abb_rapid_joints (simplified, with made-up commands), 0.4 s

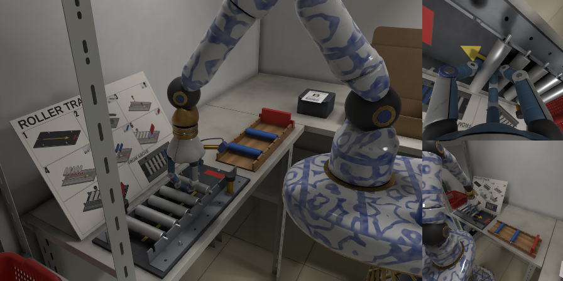R joints -20 30 -9 116 7 34 -69, 464 95 48, 2 0 -100, 23 97 0, 12, tips 0 -28 146, 5 5 146, -5 5 146. Torso joints 510. Base. Camera 186 778 562, 26 -85 -46, -96 -29 -2
MoveAbsJ [-20.5,29.8,-8.5,115.9,7.0,33.8,-69.4], v10, fine, tool0;
g_MoveTo 12.4;
Set_thumb [0.0,-28.3,146.4];
Set_index [4.9,5.3,145.6];
Set_middle [-5.1,5.1,145.7];
Set_torso [509.9];
Set_base [0.0,0.0,0.0];

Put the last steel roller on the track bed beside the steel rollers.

MoveAbsJ [-19.6,31.4,-7.9,114.9,7.5,34.3,-70.1], v30, fine, tool0;
g_MoveTo 18.1;
Set_thumb [0.0,-3.7,135.5];
Set_index [-20.3,-12.3,123.7];
Set_middle [20.6,-11.6,123.3];
